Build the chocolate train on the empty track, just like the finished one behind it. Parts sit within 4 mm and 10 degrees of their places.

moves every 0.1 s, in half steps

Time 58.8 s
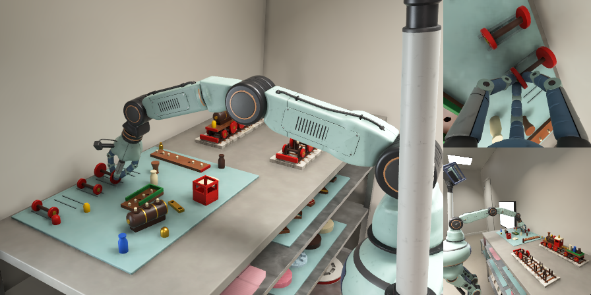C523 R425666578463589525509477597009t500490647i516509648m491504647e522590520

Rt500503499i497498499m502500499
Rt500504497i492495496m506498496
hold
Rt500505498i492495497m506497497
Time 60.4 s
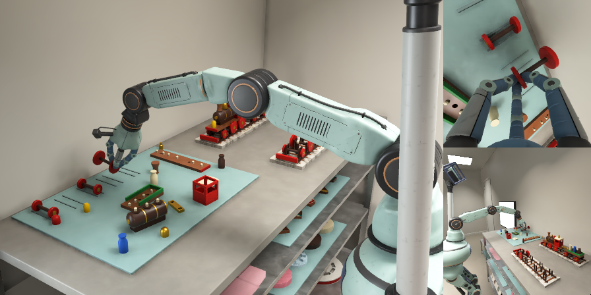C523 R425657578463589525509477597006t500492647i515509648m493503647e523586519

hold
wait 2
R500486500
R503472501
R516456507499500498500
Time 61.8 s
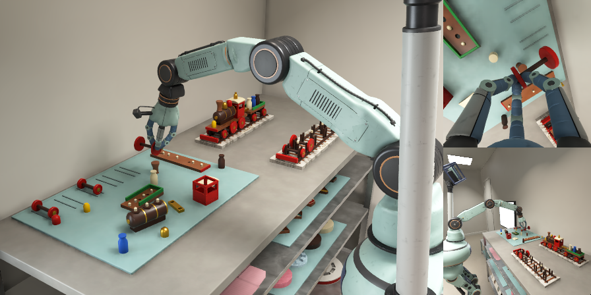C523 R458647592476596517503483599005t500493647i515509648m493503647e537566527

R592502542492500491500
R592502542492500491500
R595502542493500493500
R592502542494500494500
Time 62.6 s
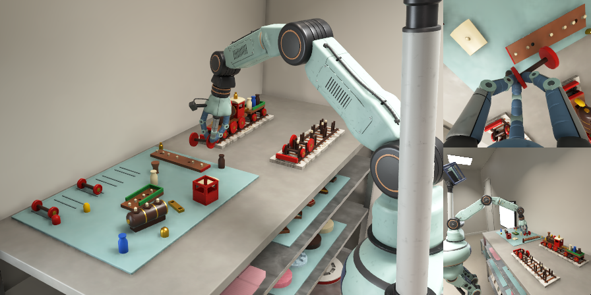C523 R500648610485599508503493600005t500493647i515509648m493503647e555558537

R594502541494502499500
R592502542496502498500
R592502542497502499500
R595502542498502501500
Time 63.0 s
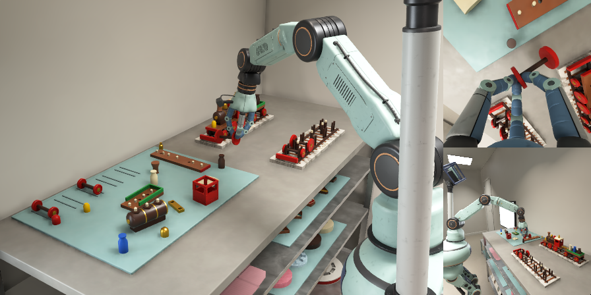C523 R521649620485599505504496600005t500493647i515509648m493503647e564558542

R595502542498502501500
R594502541498502501500
R596502541499504503500
R594500541502504503500
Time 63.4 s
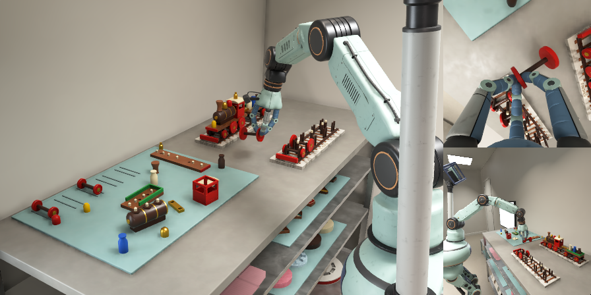C523 R542649629484599504506497600005t500493647i515509648m493503647e574558548

R594500541502502503500
R594500541502500503500
R595502542505500504500
R595502542508502505500
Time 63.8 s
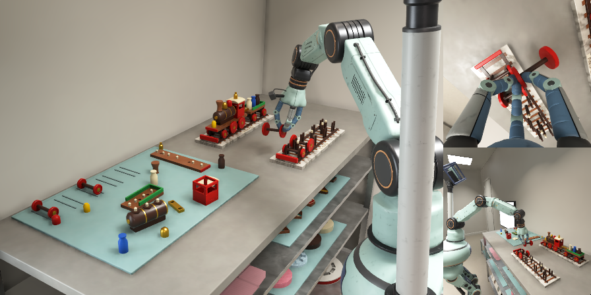C523 R563649638480598506507496600005t500493647i515509648m493503647e584561552

R596502541507502503500
R593500539507500503500
R590500538509500504500
R580500535509500504500
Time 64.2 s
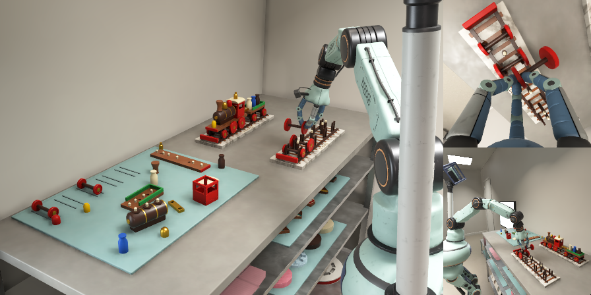C523 R583649647478597511508490599005t500493647i515509648m493503647e595565556

R566502527507498503500
R542508519504498500500
R521514511
R508510505503500501500
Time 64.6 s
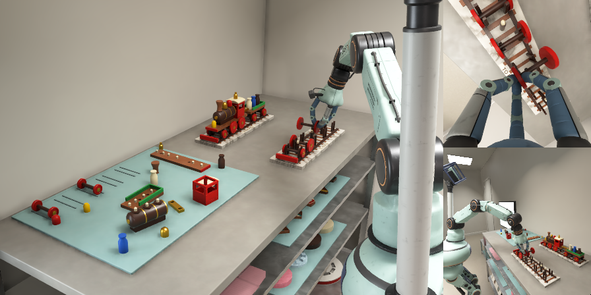C523 R593651652477596514507487599005t500493647i515509648m493503647e601569559

hold
hold
hold
hold
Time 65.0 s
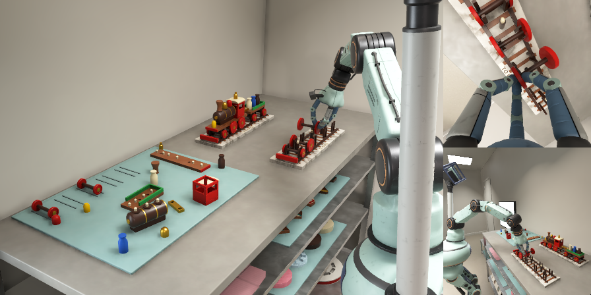C523 R594652652476596515507486599005t500493647i515509648m493503647e601569559

R499510498499500498500
R499520498
R500532500499500498500
R501536502
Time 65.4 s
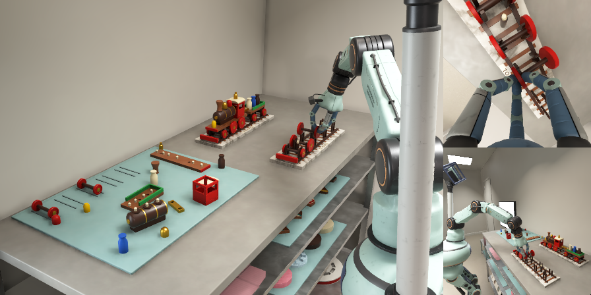C523 R594657651477596514507487599005t500493647i515509648m493503647e601571560

R500532500
R500524500
R500520500
R500516500
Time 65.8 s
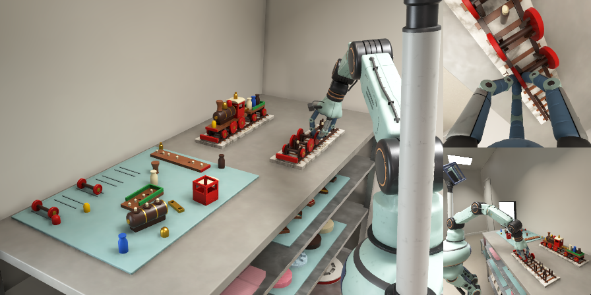C523 R594662652477596514507487599005t500493647i515509648m493503647e601574561

R500510500
hold
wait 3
Rt500503498i494496497m504498498
Rt500496499i498498498m498502499
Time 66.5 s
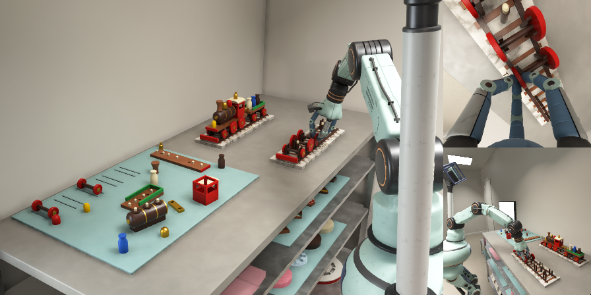C523 R594663652477596514507487599006t500492647i515509648m493503647e601574561

Rt500488500i503501499m490507500
Rt500486500i505503499m488508500
Rt500488500m488508500
Rt500495500m494504500
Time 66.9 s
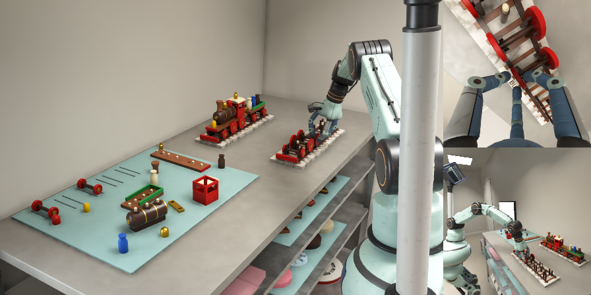C523 R594663652477596514507487599027t500478647i519511646m481510646e601574561

hold
hold
hold
hold
hold
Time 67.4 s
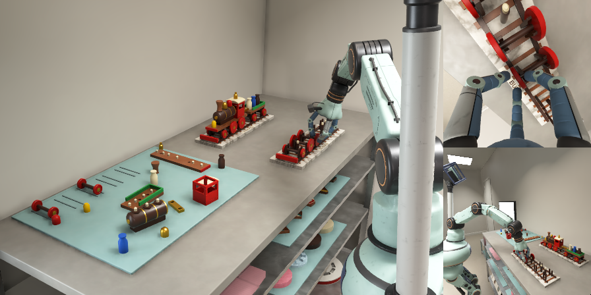C523 R594663652477596514507487599029t500478647i520511647m480511646e601574561

hold
R500486500
R497472499498502501500t500494500i505503500m495503501
R487456494496504500500t500482500i516509500m484509501
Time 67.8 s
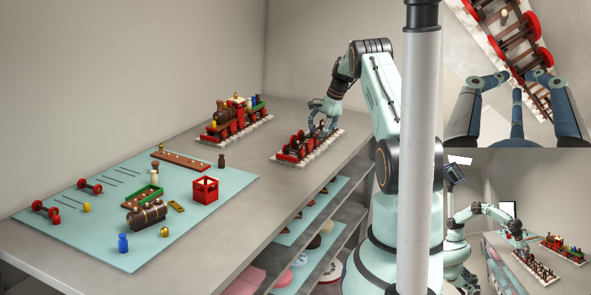C523 R593659651477596513508488599034t500474647i522513647m478513647e601573560

R469450488493508500500t500480500i518510500m482510500
R445462480488514500500
R424476472485520498500
R411492466482524497500
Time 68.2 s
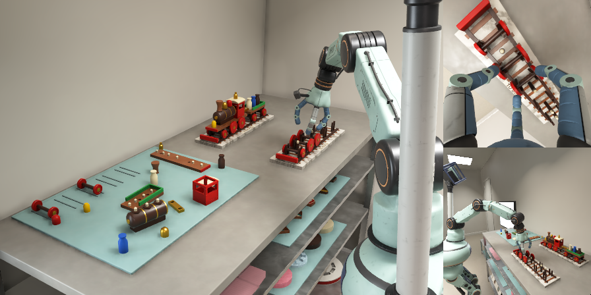C523 R580652646479598507520497598071t500457647i538522647m462521646e595568558

R407498464482524497500t500499500
R405500465482524494500
R405498465484526493500
R404500463486526492500
